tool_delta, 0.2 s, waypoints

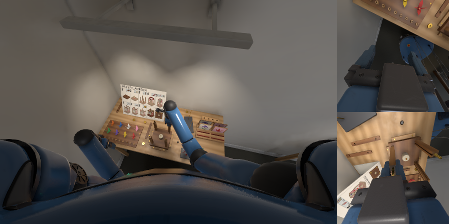R 9 759 378, 0 100 0, -23 0 -97, 17. L -395 711 194, -8 99 9, 100 8 0, 94. Base. Camera 965, 0 84 54, 100 0 0

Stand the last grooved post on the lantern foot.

R500500502500500500483 L500500500 B500500500
